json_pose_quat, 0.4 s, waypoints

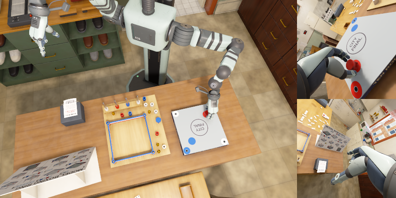R 519 -216 534, 0 0 -100, 100 0 0, 61, tips 13 -11 103, 13 89 104, 5 36 63, -8 34 55. L 350 494 68, 0 2 -100, -90 -44 -1, 40, tips 12 -13 105, 20 -65 105, 5 -65 105, -8 -36 48. Base. Camera 829 333 1137, -37 -16 -92, -38 92 -1
{"right": {"position": [0.519, -0.216, 0.534], "rotation": [0.000, -0.707, -0.707, 0.001], "gripper": 0.061, "thumb": [0.013, -0.011, 0.103], "index": [0.013, 0.089, 0.104], "middle": [0.005, 0.036, 0.063], "ring": [-0.008, 0.034, 0.055]}, "left": {"position": [0.350, 0.494, 0.068], "rotation": [0.007, -0.848, 0.530, 0.006], "gripper": 0.040, "thumb": [0.012, -0.013, 0.105], "index": [0.020, -0.065, 0.105], "middle": [0.005, -0.065, 0.105], "ring": [-0.008, -0.036, 0.048]}, "base": [0.000, 0.000, 0.000]}

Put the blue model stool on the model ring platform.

{"right": {"rotation": [0.000, -0.707, -0.707, 0.000], "thumb": [0.013, -0.010, 0.103], "middle": [0.005, 0.037, 0.063], "ring": [-0.008, 0.033, 0.056]}, "left": {"position": [0.383, 0.496, 0.104], "rotation": [0.007, -0.845, 0.534, 0.005], "gripper": 0.044, "thumb": [0.013, -0.010, 0.105], "index": [0.020, -0.068, 0.105], "middle": [0.005, -0.068, 0.105], "ring": [-0.008, -0.034, 0.055]}}
